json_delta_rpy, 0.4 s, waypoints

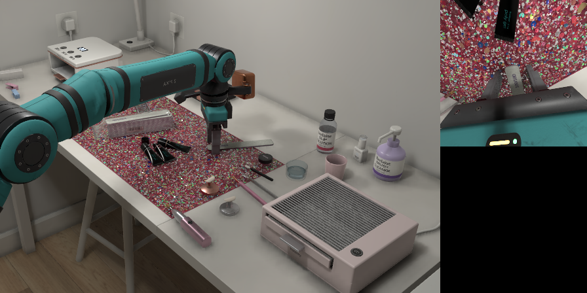R 1062 195 12, 0 0 -100, 48 88 0, 53. Camera 257 -743 722, 57 65 -50, 76 -65 2

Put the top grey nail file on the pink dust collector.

{"arm": {"position": {"x": 0.1, "y": 0.2, "z": 0.9}, "grip": 0.42}}
